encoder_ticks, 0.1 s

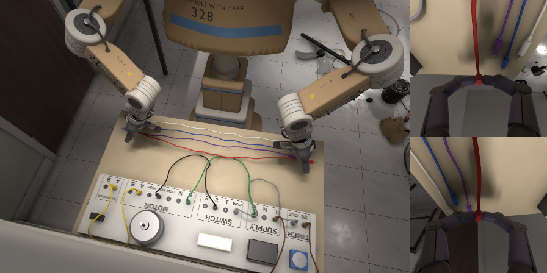R joints 92 12 -123 85 -80 0 173, 387 -283 61, -3 -39 -92, 99 -16 3, 7, tips 0 -12 130, 0 11 131. L joints 94 23 -125 93 -77 -8 164, 390 345 62, 3 40 -92, -100 -3 -5, 7, tips 0 13 129, 0 -11 130. Torso joints 582. Base. Camera 764 99 890, -44 -12 -89, -20 98 -4
3097,2181,645,3016,1143,2044,4020,7,0,-12,130,0,11,131,3115,2305,623,3109,1168,1952,3915,7,0,13,129,0,-11,130,582,0,0,2048

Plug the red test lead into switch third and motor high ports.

3157,2341,710,3163,1214,2016,3993,0,0,7,116,0,-19,106,3173,2441,687,3205,1237,1970,3858,0,0,-4,117,0,17,107,582,0,0,2048
